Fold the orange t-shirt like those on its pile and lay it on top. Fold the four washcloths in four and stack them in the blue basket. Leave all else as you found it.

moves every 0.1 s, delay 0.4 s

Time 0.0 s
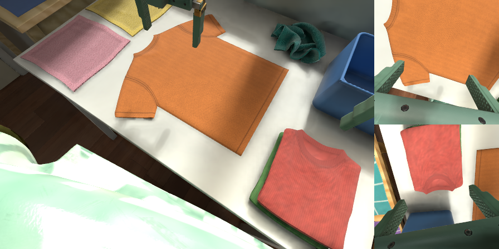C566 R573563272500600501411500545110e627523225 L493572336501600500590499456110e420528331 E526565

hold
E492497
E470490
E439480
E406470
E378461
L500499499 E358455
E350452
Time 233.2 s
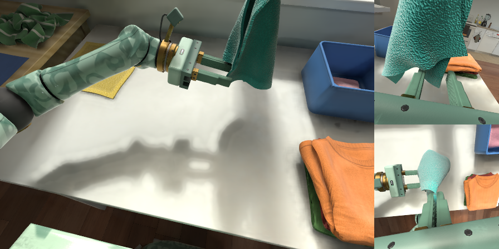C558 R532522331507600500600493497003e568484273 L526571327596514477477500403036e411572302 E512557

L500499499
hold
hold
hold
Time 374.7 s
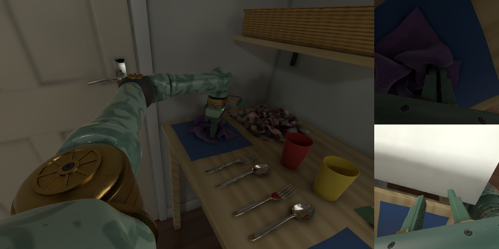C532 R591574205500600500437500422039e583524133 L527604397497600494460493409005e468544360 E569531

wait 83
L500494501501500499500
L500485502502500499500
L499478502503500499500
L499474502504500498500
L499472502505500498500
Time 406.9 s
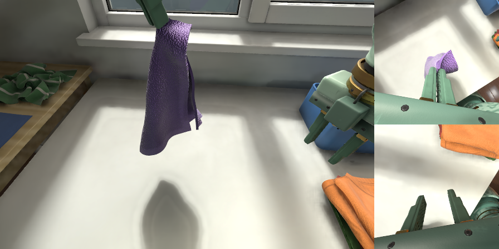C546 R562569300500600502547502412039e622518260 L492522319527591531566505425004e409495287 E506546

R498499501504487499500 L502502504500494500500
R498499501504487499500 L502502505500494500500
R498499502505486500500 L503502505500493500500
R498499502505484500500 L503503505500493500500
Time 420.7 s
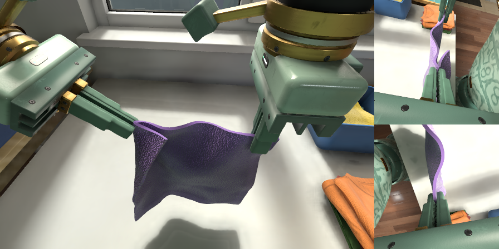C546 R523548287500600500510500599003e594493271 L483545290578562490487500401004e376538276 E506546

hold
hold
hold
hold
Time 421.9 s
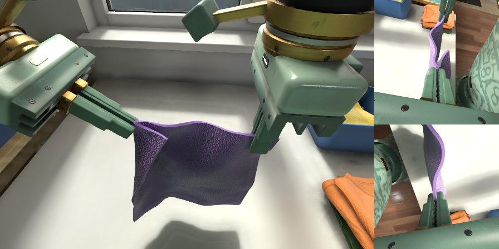C546 R523548287500600500510500599003e594493271 L483545290578562490487500401004e376538276 E506546

hold
hold
hold
hold
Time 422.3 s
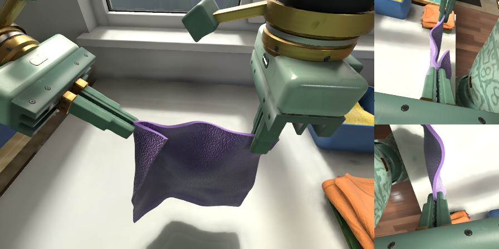C546 R523548287500600500510500599003e594493271 L483545290578562490487500401004e376538276 E506546

hold
hold
hold
hold
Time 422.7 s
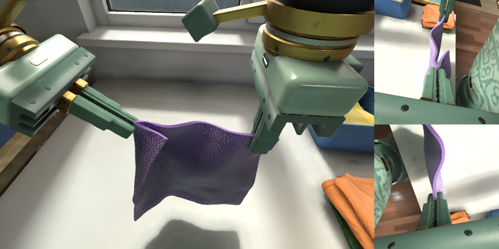C546 R523548287500600500510500599003e594493271 L483545290578562490487500401004e376538276 E506546

R500505500 L499505500
R500511501 L499511502
R500515503 L499514504
R500515505 L500515506
R501515507 L500515507
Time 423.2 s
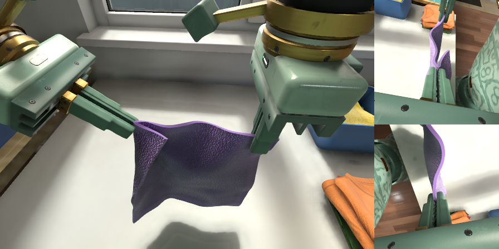C546 R523548287500600500510500599003e594493271 L483545290578562490487500401004e376538276 E506546

R501514509e498504504 L500515510
R502514513 L500514514500500501500
R502513517 L501513518e506501507
R502512522499500500500 L502513523500500502500e507502510
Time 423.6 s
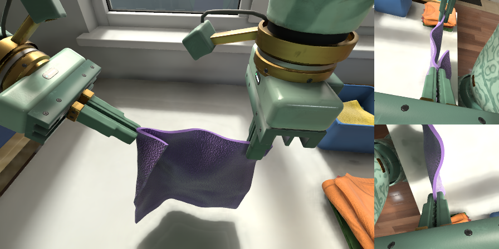C546 R523554288500600500510500599003e594496273 L483551292578562490487500401004e375540275 E506546

R502512525 L503513526501500502500
R503514527 L502515527501500502500
R503515526 L502516526501500503500
R503516524500500500500 L502518526501499503500
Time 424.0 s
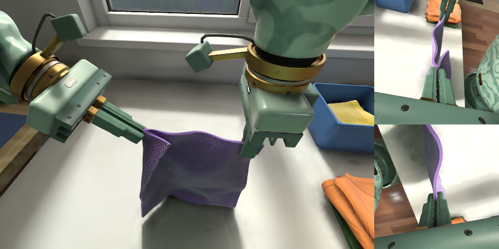C546 R524560294500600499510501599003e593498276 L483557298578562489486500401004e376543276 E506546

R503517524 L502519526501499503500
R502519525499499501500 L502520525500500503500
R502520524 L502520524500500504500
R502520524 L503521525501500504500
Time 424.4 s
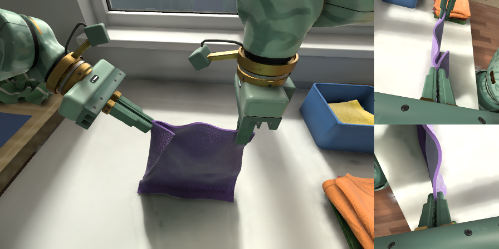C546 R525566305500600498510502599003e591502279 L484563310575565489486500401004e381545282 E506546

R502519523 L503521524501499504500
R502519522500500500500 L502521524501499504500
R503520522 L501520524501500505500
R502519522500500500500 L502520523501500505500
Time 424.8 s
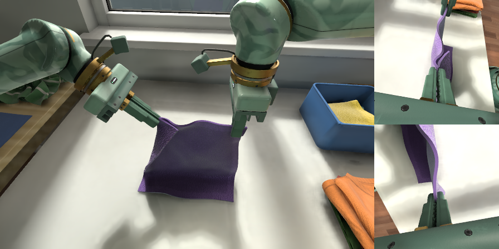C546 R526574316499600496510504599003e589508284 L485572321572568490486499401004e386549287 E506546

R502519521500500500500 L502520522501500505500
R502519520 L502520521501500505500
R502518519500500500500 L502519520501499504500
R502518518 L502519519502499504500e514502508
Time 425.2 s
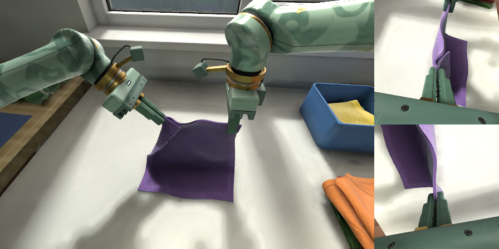C546 R527583326500600496510504599003e586514287 L486581331568573490486499401004e393552292 E506546

R502518518 L501519518501500504500
R501517517 L501518517501500504500
R501517515 L501518516501500504500
R501516514 L501517515501500504500
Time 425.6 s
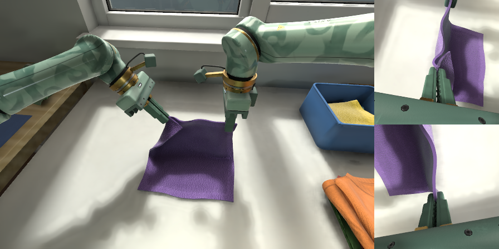C546 R528591335500600495510505599003e581520291 L487590341563577491486499401004e400554296 E506546

R501515513 L501516514501500503500
R501514512 L501514513501499503500
R501513511 L501513512501499503500
R501511510 L501512510501500503500
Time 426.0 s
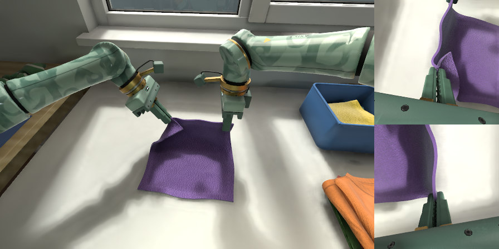C546 R529599342500600495510505599003e576527294 L488598349558581492486500401004e407555300 E506546

R501510508 L501511508
R501506504 L500506505
hold
R500499499
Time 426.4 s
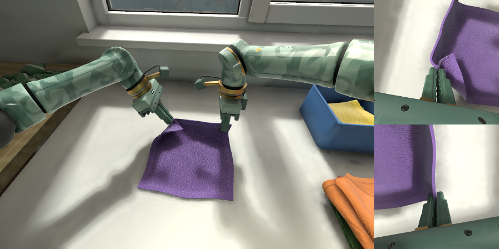C546 R529606348500600495510505599003e572532295 L488605355554584493487500401004e413557302 E506546

hold
hold
L500499499500500501500
hold
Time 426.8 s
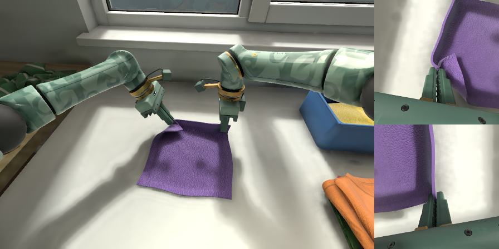C546 R530609350500600495510505599003e570535296 L489608357553584493486500401004e416558303 E506546

R500499500
hold
hold
hold
hold
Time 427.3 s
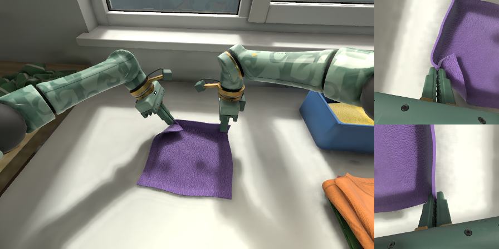C546 R530609350500600495510505599003e570535296 L489608357552585493487500401004e416558303 E506546

L500499500500500500514
hold
hold
hold
L499496501501500502503
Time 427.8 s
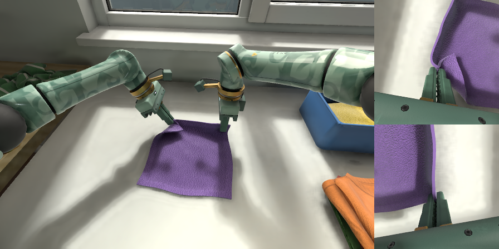C546 R530609350500600495510505599003e570535296 L489608357552585493487500401005e416558303 E506546

L497491506501500507500
L495486509501500511504
L494483508502500515500
L493482504501499517505
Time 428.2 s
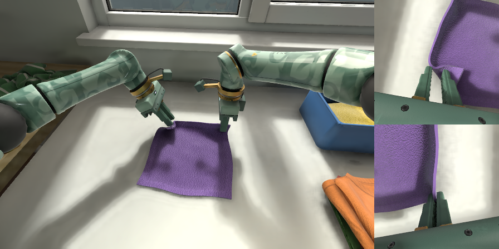C546 R530609350500600495510505599003e570535296 L488608357551585493487500401021e416558303 E506546

L493481501500499518500
L494481500500499518504
L494482499500499518500
L494485498500499516500
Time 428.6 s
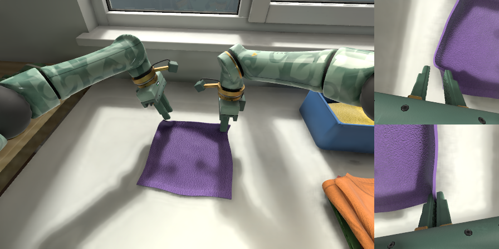C546 R530609350500600495510505599003e570535296 L486602360536593495487500401030e421552305 E506546

L495487498500499514500
L497492498500500510500
L498496499500500505500
L499499499500500501503
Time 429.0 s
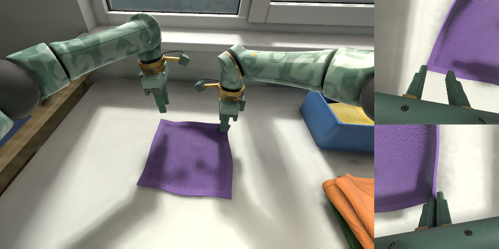C546 R530609350500600495510505599003e570535296 L484595361511599495489496401034e429542308 E506546

hold
hold
hold
hold
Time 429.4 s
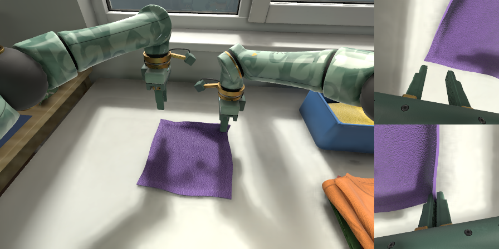C546 R530609350500600495510505599003e570535296 L482592360499600495490495401036e434538308 E506546

L502506501500502500500
L503513502500503500500
L504519503500504500500
L504522504500505500500e510510500
L503525503500505500500
L502525502500505500500
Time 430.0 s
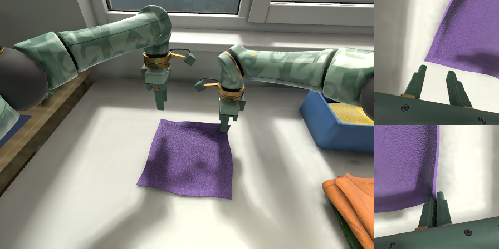C546 R530609350500600495510505599003e570535296 L483594361500600495488495401037e436540309 E506546

L501524501501504500500
L501523500
L500521499
L500516499
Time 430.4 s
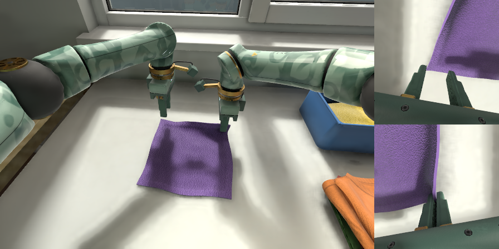C546 R530609350500600495510505599003e570535296 L484604362499600494482494402037e440545308 E506546

L500509499500500500500
hold
hold
hold
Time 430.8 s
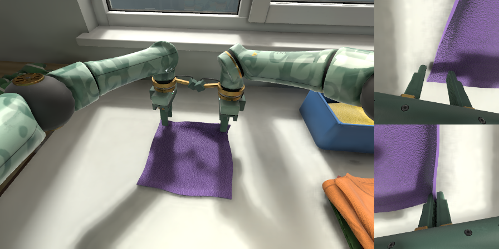C546 R530609350500600495510505599003e570535296 L484613362499600495479495402037e441549308 E506546

hold
L500501499500500500493
L499501498
L499500497500500500494
L499501497
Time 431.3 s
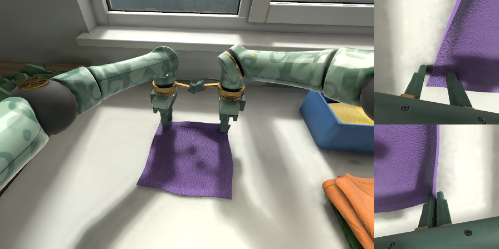C546 R530609350500600495510505599003e570535296 L485615362499600495479495402037e441551308 E506546

L499501497500500500494
L499501496
L499501496500500500494
L499501496
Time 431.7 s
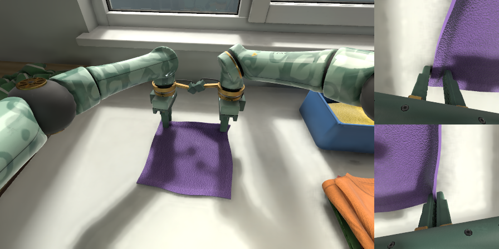C546 R530609350500600495510505599003e570535296 L484615362499600495479495402024e440550308 E506546

L499501496500500500494
L499501496500500500494
L499501496
L499501496
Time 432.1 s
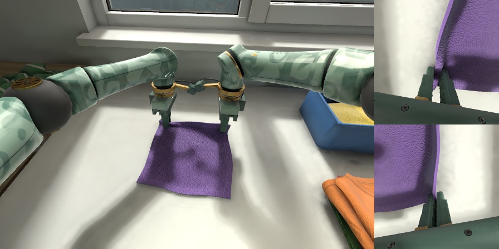C546 R530609350500600495510505599003e570535296 L484615361499600495479495402012e439550308 E506546

L499501496
hold
hold
hold
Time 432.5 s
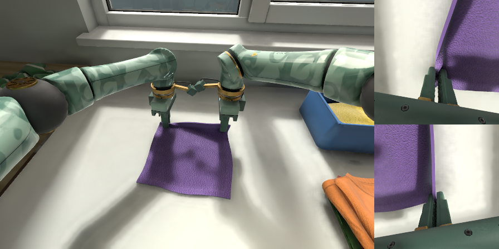C546 R530609350500600495510505599003e570535296 L484615359499600495479495402007e437550308 E506546

hold
R499495498501501500500 L500495497502500500500
R499492496503502500500 L499488495503499500500
R499490494504502499500 L499483494504498499500
R499489492504503499500 L499482494505498499500
R499488491505503500500 L499482492505498499500
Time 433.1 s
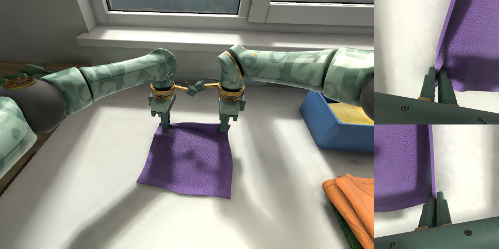C546 R530609350500600495510505599003e570535296 L484615359499600495479495402007e436550308 E506546

R499488489506503500500 L498481490506499499500
R499488487506503499500 L498482488506499499500e481485497
R498488485506502499500 L498483487507499499500
R498488482507500499500 L497484484507500499500
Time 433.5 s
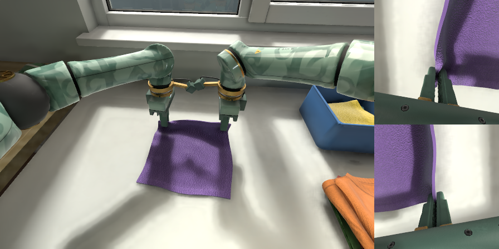C546 R529605348501600500514500599003e574531295 L483609356500600501481501402007e429547308 E506546

R498488480508500499500 L497485481507500499500
R498489478508500498500 L496487480508500499500
R498490477508500498500 L496489479508500498500
R497491475509500498500 L496491477509500498500
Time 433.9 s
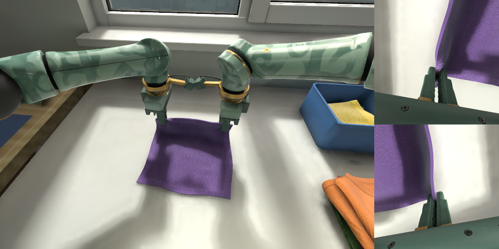C546 R529600343501600509517491598003e580525292 L483602352502599510483510402007e421541306 E506546

R497493473510500498500 L496493475510500499500
R497495472510500498500 L496495474510500499500
R497498473510500498500 L496498475510500498500
R497502473510500498500 L496503475510500498500
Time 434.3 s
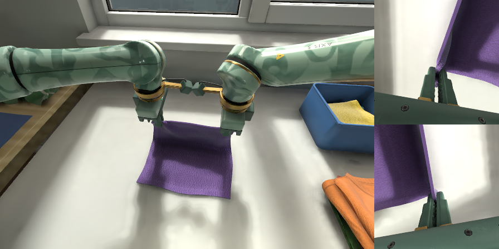C546 R528596334504598521517478596003e585519289 L481597344504598522483522404007e412537303 E506546

R497506473510500498500e488493501 L495506476510500499500
R498509475510500498500e484495503 L496509477510500499500
R498511477509500498500 L496511479509500499500
R498512480508500498500 L497512482508500499500
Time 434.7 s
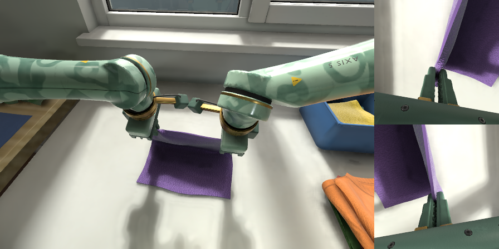C546 R526594323506593536516463592003e587514287 L479595333507593536484537408007e404536300 E506546

R498512482507500499500 L497511484508500499500
R498514484507500499500 L497513485507500499500
R499515486506500499500 L498514488506500499500
R499515489505500498500 L498515490505500499500
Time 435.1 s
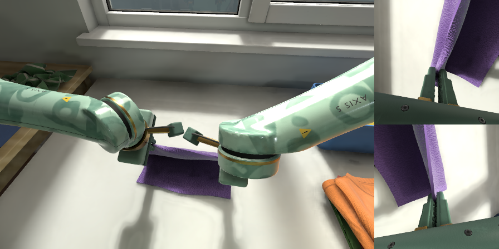C546 R525597312508587549515450585003e581511288 L478598323509587549485550415007e401539298 E506546

R499515490505500499500 L498514491505500500500
R499514492505500499500 L498513493504500500500
R500512493504500499500 L499512494503500500500
R500507496 L499507496502500500500
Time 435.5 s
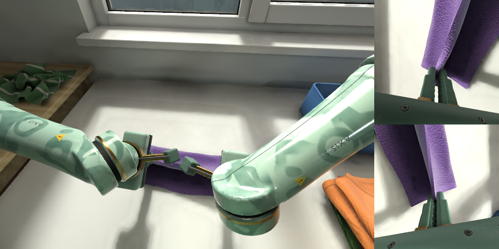C546 R524603305510581558514442580003e573514291 L477604317511581558486559420007e401545298 E506546

hold
L500500500
hold
R501499500500500500517 L500500500500500500513
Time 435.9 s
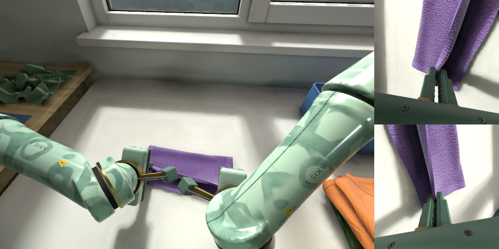C546 R523609302511577563513436576003e564518293 L476609314511577563487564424007e402551298 E506546

L499498500
R500498499
R499498498497500501500 L500499498497500501500
R499499497492500501500 L500501497493500501500
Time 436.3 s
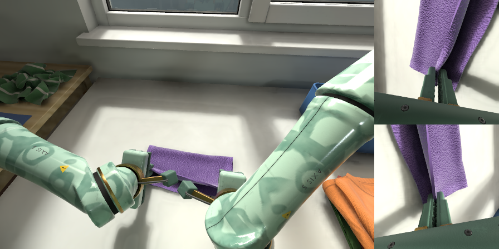C546 R523610302511577563513436576003e564519294 L476610313511577563487564424007e402552298 E506546

R500501495489500502500 L500502496491500501500
R499501494487500502500 L499502495489500502500
R499501493486500502500 L499502494487500503500
R499501493485501503500 L499503493486499503500
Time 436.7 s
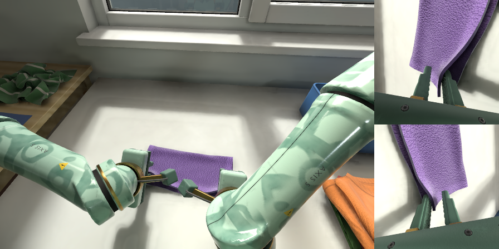C546 R523610301510580559514440579020e567519293 L476610313511580559486560421020e401550298 E506546

R498502492483500503500 L499503492485499502500
R498502491483500503500 L499502491485500502500
R498502490483500503500 L498502491485500502500
R498501489483500504500 L498501490484500503500
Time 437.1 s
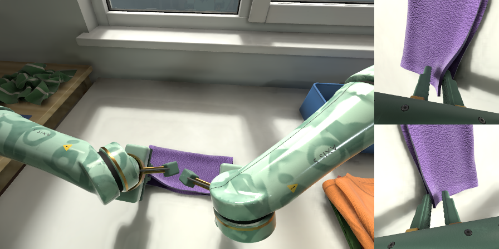C546 R523610299508591542516458589020e577520292 L475611311507589544484545412020e401547298 E506546

R497501485483500504500 L498501488484500503500
R497500483485500503508 L498501486485500502500
R497494486489500502500 L498500484486500502500
R499486491494500501510 L498498484488500502510
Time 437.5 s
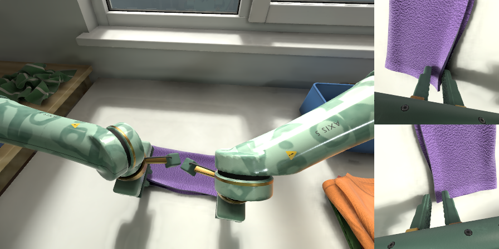C546 R522611295503598517517483597020e584524291 L475612307504597523483523404020e401544299 E506546

R500476495 L499489489493500501500
R500471497 L499480494497500501512
R500480498 L499473497
L500471498500500500500
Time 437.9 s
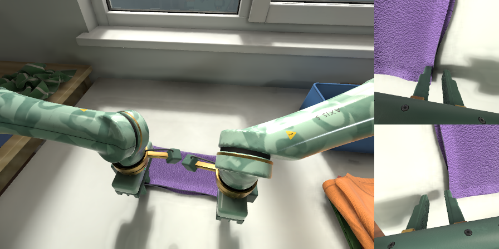C546 R521610289500600501517499599036e587526290 L474613302501600505483505402020e402543299 E506546

L500481499
hold
hold
hold
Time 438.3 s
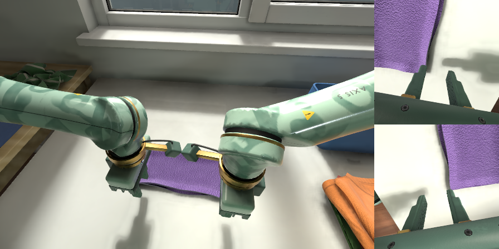C546 R521601288500600501517500599036e589521288 L473604299500600500483500402036e402538299 E506546

hold
R498498502500503500500 L496497500
R496497503500506499500e495496501 L492495500
R495496504500508499500e495495501 L489494500
R495495504500508500500 L488495499
R494496505500509500500 L487494499
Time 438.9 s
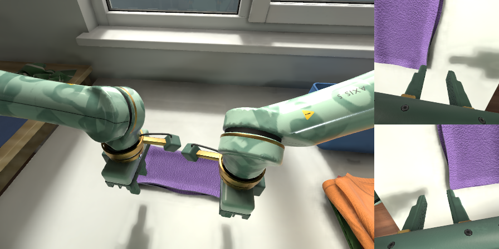C546 R521601289500600500517500598036e589521288 L473601299500600500483500401036e401534298 E506546

R493496506501510499500 L487493500
R493495506501510499500 L486492500
R493495506501511499500 L485492500
R491496507501511500500 L485492500
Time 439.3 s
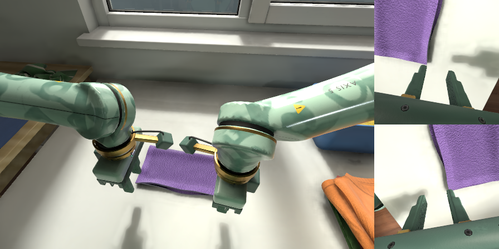C546 R520600291500600500527500596036e587520289 L469600300500600500483500401036e397534296 E506546

R490496508500512500503 L484492500
R490497508500512499500 L484491499
R489497508501513499500 L483490499
R488497508501513499500 L482490500499500500500
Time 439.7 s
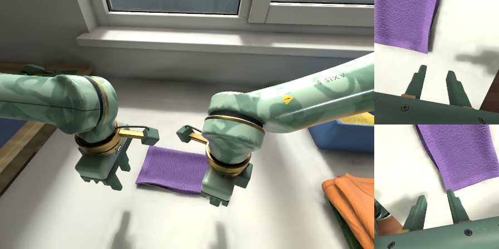C546 R516598294502600501544498590036e583520290 L462596300500600500483500401036e390532290 E506546

R488497509501514499500 L482490500
R486499510501515499500 L483490499
R485499510501515499500 L482489499
R484500511501516500500 L482488500
